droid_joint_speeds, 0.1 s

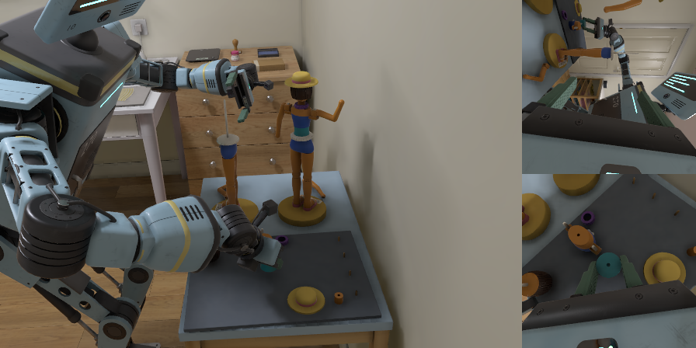R joints 111 61 -104 100 103 -36 -36, 547 -251 62, 27 53 -80, 89 -45 0, 40. L joints 53 61 -22 97 149 -81 -6, 442 271 242, -12 -99 -6, -22 -4 97, 110. Torso joints 353. Base. Camera 595 -1066 741, -6 87 -49, 100 4 -5

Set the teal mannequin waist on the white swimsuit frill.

[0.33, 0.17, 0.24, 0.27, 0.02, -0.47, 0.28, 0.66, 0.00, 0.00, 0.00, 0.00, 0.00, 0.00, 0.00, 0.00, 0.000, 0.000, 0.000, 0.00]
